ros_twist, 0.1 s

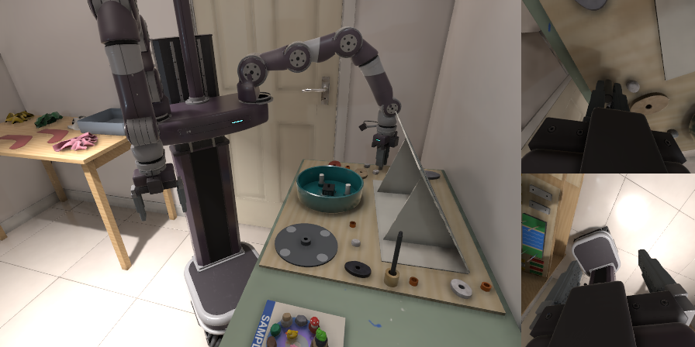R 346 -236 935, 0 0 -100, -17 -98 0, 94. L 326 588 842, 0 0 -100, 24 -97 0, 14. Base. Camera 1044 -270 1367, -80 37 -47, 45 89 -6

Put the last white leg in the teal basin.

right_twist: {linear: {x: 0.000, y: 0.000, z: 0.000}, angular: {x: 0.00, y: 0.00, z: 0.00}}
right_gripper: {position: 0.094}
left_twist: {linear: {x: 0.002, y: 0.000, z: 0.058}, angular: {x: 0.00, y: 0.00, z: 0.00}}
left_gripper: {position: 0.000}
cmd_vel: {linear: {x: 0.000, y: 0.000}, angular: {z: 0.00}}
